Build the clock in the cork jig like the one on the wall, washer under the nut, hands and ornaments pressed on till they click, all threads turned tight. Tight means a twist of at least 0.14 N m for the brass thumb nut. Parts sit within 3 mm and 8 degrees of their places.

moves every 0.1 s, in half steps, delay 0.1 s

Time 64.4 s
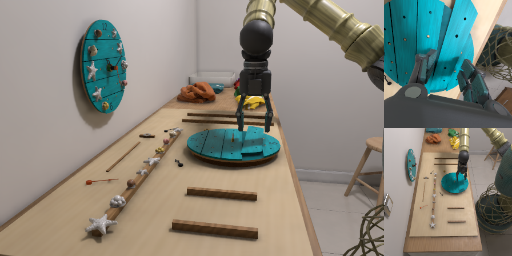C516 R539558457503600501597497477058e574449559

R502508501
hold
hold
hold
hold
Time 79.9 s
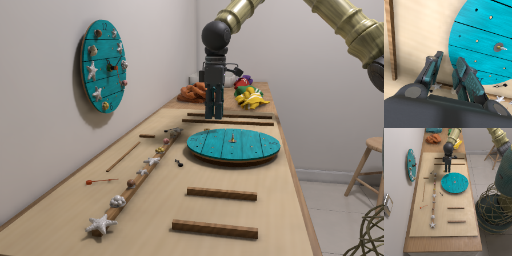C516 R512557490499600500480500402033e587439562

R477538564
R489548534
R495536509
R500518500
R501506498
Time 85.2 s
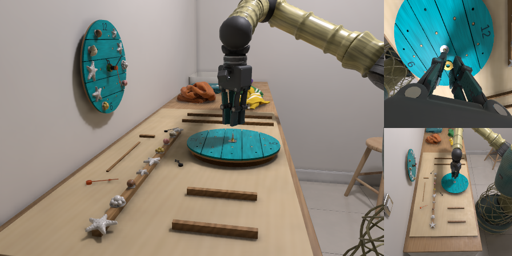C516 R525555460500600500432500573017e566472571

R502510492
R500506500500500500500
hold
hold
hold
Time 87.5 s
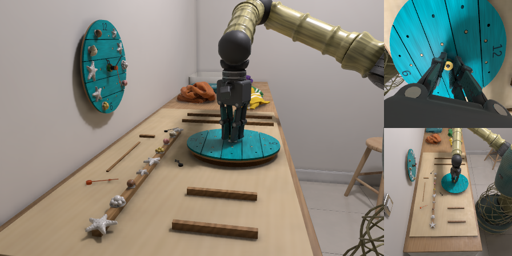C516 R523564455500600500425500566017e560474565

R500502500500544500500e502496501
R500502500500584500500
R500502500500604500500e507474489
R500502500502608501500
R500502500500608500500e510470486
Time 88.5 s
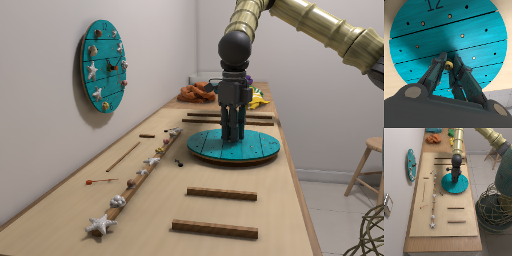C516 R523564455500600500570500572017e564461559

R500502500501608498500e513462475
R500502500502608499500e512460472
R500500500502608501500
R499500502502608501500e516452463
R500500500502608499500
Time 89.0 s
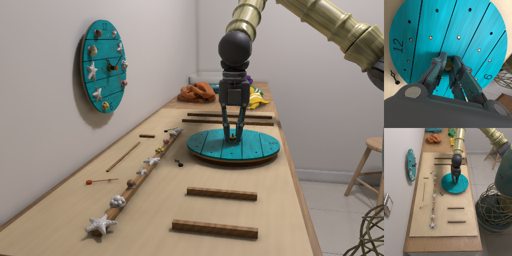C516 R524564455500600499598500481017e568450552

R499500502501608498500e518450455
R499500502502608501500e519450451
R500502500502608501500
R499500502502608499500
R499500502502608499500e526448433
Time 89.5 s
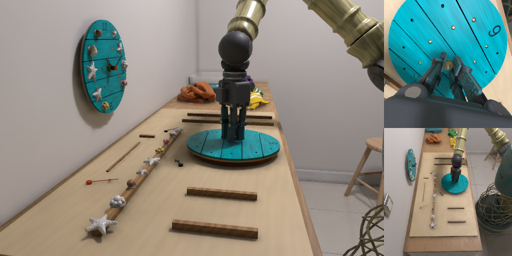C516 R524565455500600499537500407017e573437540

R499500502502608499500
R499500502502608501500e529450423
R499500502502608501500
R499500502502606501500e530456413
R499500502502608499500
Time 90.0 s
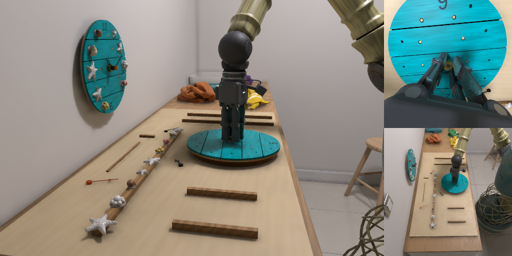C516 R524565455500600499441499419017e581424522

R498500501502608499500e531464407
R498500501502608501500
R499500502502606501500e532474405
R498500501502608501500
R498500501504608501500e530484403
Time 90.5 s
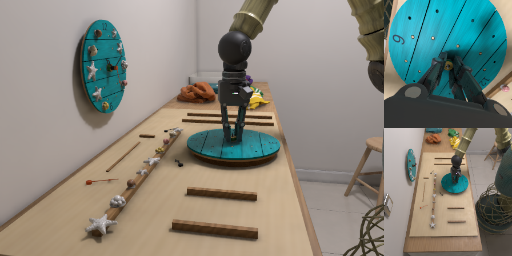C516 R524565455501600499400501505017e589415499

R498500501504608501500
R497500503502606501500
R497498503502606501500e528498404
R497500503504600501500
R498500501503564503500
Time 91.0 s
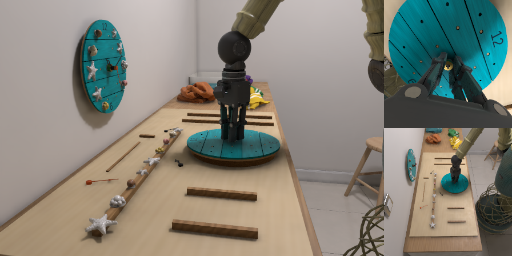C516 R524565455501600499450502587017e596413475

R498500501503524503500
hold
hold
R500500500500500500500
hold
hold
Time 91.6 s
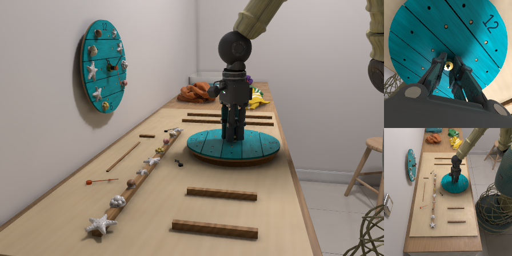C516 R524565455501600499468501595017e598413467

hold
R500500500500500500500
hold
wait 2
R500500500500498500511
hold
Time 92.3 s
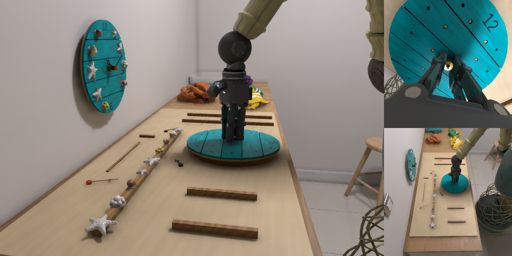C516 R524565455501600499469501595017e598413467

hold
hold
R501500498502488501500
R500500500502448501500
R498500501502410501500e478496573
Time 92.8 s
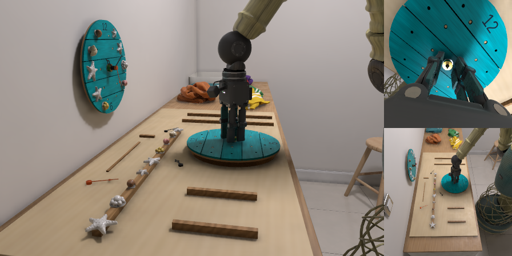C516 R524565455500600500466501594028e598413467

R499500502500394500500
R500500500498392499500
R501500498500392500500e474508590
R501500498500394500500
R500502500498394499500
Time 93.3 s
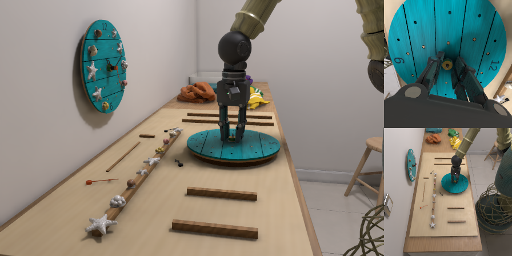C516 R523565455500600500404500529028e592414489

R502502499498394499500e469522593
R502500499500394500500
R500500500500394500500e467532591
R500500500500392500500
R500502500500394500500e468544589
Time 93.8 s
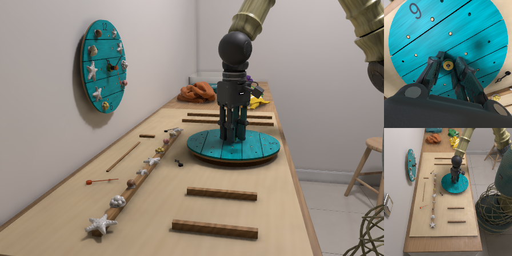C516 R524565455500600500424500435028e584420512

R502502499500394500500
R501500498498392499500
R501500498498392499500e470552575
R500500500500394500500e469556570
R502502501500394500500
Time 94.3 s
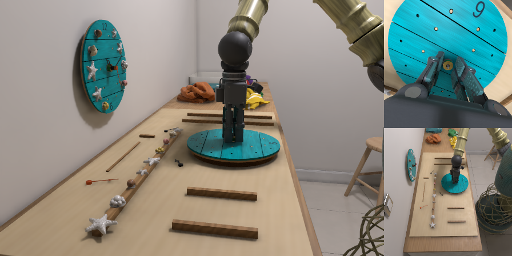C516 R523565455500600500514500401028e576432534

R502502499500392500500e475554555
R501500498500392500500
R501500498500394500500e479552546
R501500498500394500500
R500502500500392500500e481550538
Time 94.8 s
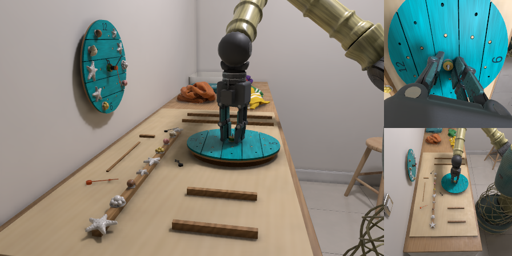C516 R524565455500600500591500457028e569446549

R500500500500392500500
R501500498498394499500e485546531
R501500498498392499500
R502502501500392500500e487542525
R501500498500392500500
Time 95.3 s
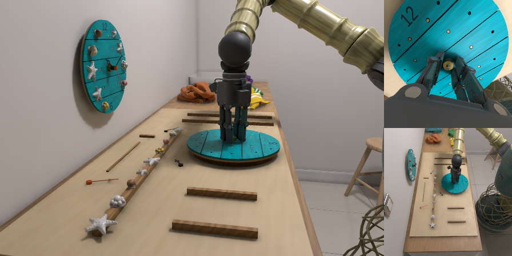C516 R524565455500600500585500553028e565459557

R501500498500394500500e488540522
R501500498500394500500
R502502501498392499500e491536518
R501500498498392499500
R500500500500392500500e490534514
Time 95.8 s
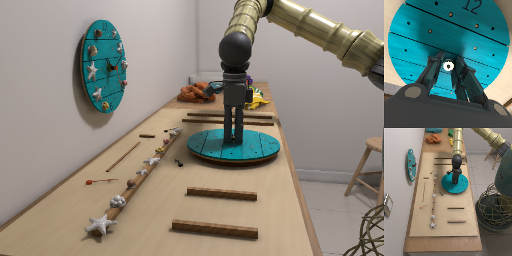C516 R524565455500600500501500600028e562469562

R501500498500392500500
R500502500500404500500e492530512
R500500500500442500500
hold
hold
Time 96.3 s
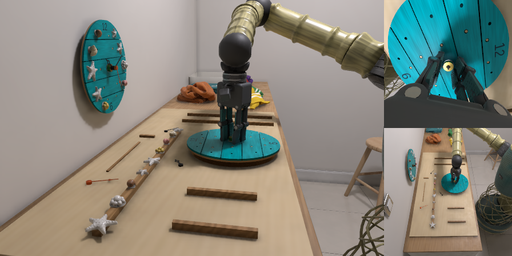C516 R524565455500600500427500569028e560476565

R502500499500500500487
hold
hold
hold
hold
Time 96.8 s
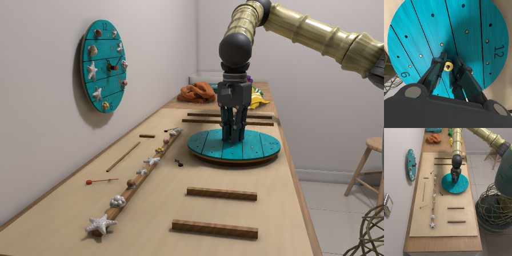C516 R524565455500600500425500566017e560476565

hold
R500500500500544500500
R500500500500588500500e506476491
R501500498500606500500
R501500498500608500500e508472488
R500500500502608501500
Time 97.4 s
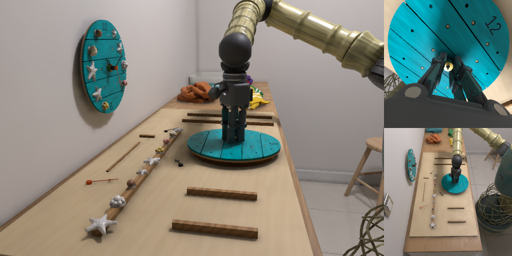C516 R524565455500600500477500597017e561471564

R500500500502608501500e509468484
R501500498500608500500
R500500500500608500500e509466482
R500500500500608500500
R500500500502608501500e511462476
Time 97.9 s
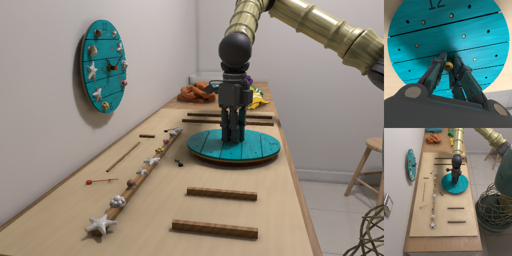C516 R524566455500600500570500572017e563463559

R500500500502606501500
R500500500500608500500e514460473
R500498500500608500500
R500498500501608498500e515456467
R501500498501608498500
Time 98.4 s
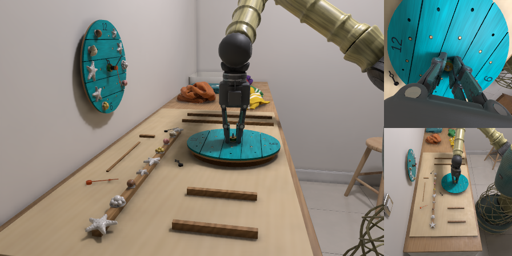C516 R524566455500600500598500481017e567451552

R500500500502608501500e518452457
R500498500502608501500
R500498500502608501500e522448448
R500498500500608500500
R500498500500608500500e525448438
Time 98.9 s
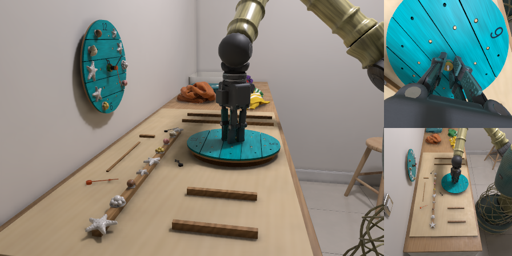C516 R524566454500600500536500407017e572438541

R500498500502608501500
R500498500502608501500e529450425
R500498500502608501500
R499498502500606500500
R498498499500606500500e531460415
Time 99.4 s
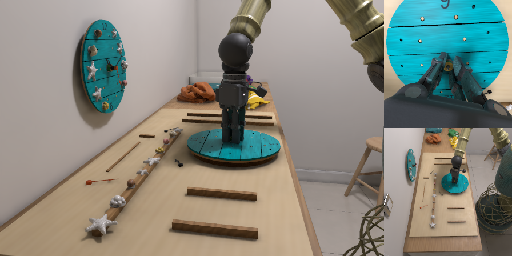C516 R524566454500600500441500419017e580425522

R498498499502608501500
R498498501502608501500e531468409
R498498499502608501500
R500498500500608500500e530478411
R500498500500608500500
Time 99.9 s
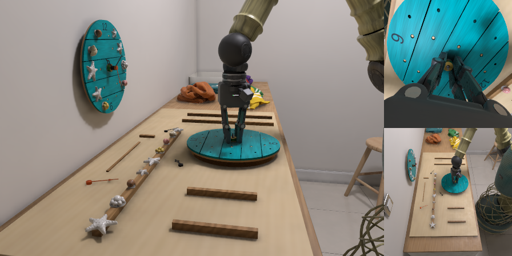C516 R524566454500600500400500505017e588416499

R498498501502608501500e530488411
R498498501502602501500
R498498499502578501500
R498498499501552502500
R498498499501538502500e510498470
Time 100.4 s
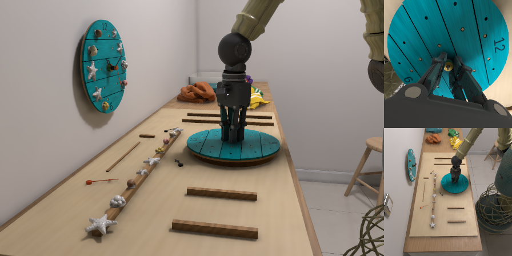C516 R524566454501600500439501579017e594413477

R498498499500534500500
R498500501500534500500
R498500499501532502500
R498500499501520502500
hold
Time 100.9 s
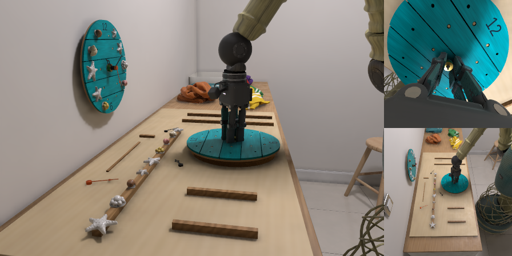C516 R524566454500600500466500594017e597413469

R498500501500500500500
hold
R500500500500500500500
hold
hold
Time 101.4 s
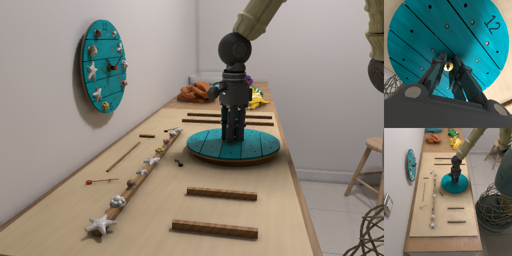C516 R524566454501600500469501595017e597413469

hold
R500500500500500500500
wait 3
R500500500500498500511
hold
hold
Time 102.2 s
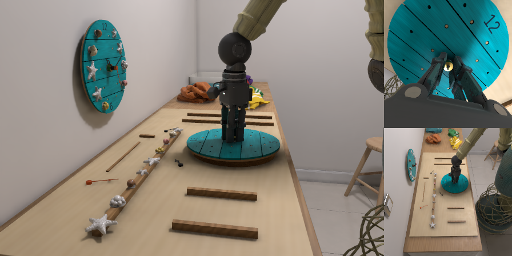C516 R524566455500600499470501595018e597413469

hold
hold
R501500498502468501500
R500500500502424501500
R500500500500398500500e475500584
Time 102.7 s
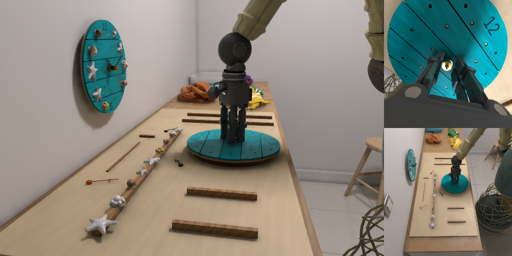C516 R524566455500600500467501594028e597413470

R500500500498394499500
R500500500500394500500e473506594
R502500499500394500500
R502500499500392500500
R500500500498392499500e470522589
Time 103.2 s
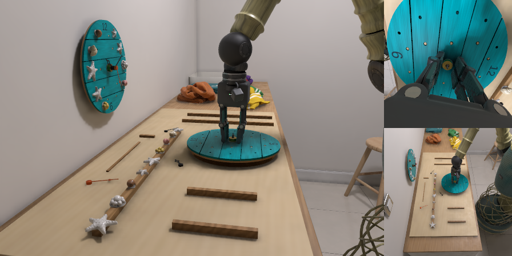C516 R524566454500600500402500520028e590414493

R501500498500394500500e468528595
R500500500500394500500
R500500500500394500500
R502500499498394499500e468542587
R502500499500394500500
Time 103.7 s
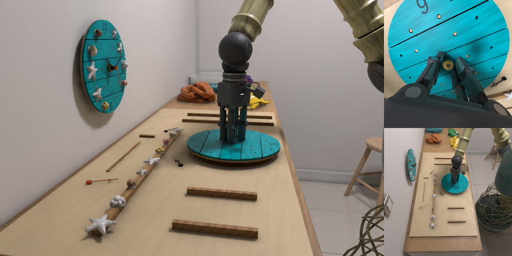C516 R524565455500600500431500428028e582422516

R500500500500392500500e467552582
R501500498500394500500
R500500500500394500500e471556571
R502500501500392500500
R501500498498392499500e474556557
